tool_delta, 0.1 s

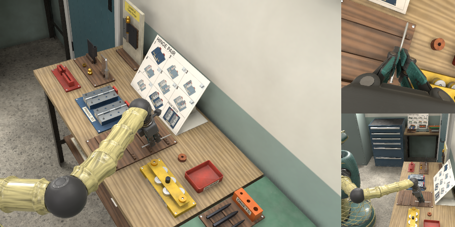R 30 1171 1052, 28 94 18, 56 -1 -83, 5. Base. Camera 1216, 6 69 72, 100 -9 0

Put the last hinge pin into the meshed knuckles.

R476472482500500500495 B500500500
